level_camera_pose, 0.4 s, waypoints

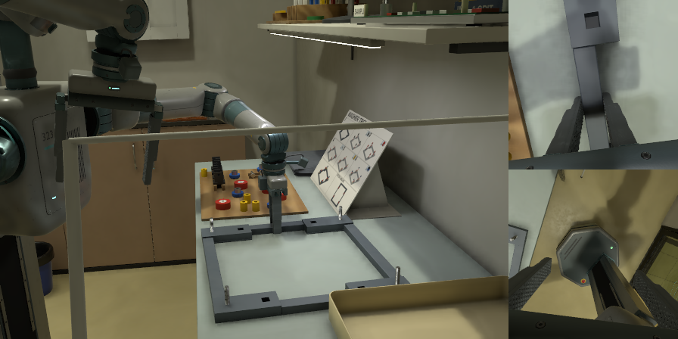R -256 239 779, -20 98 3, -91 -18 -36, 128. L 47 581 1328, 1 100 0, 17 0 -99, 30. Base. Camera 594, -1 29 96, 100 3 0
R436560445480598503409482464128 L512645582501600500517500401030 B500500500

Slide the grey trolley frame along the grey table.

L506644589499600500520500402000
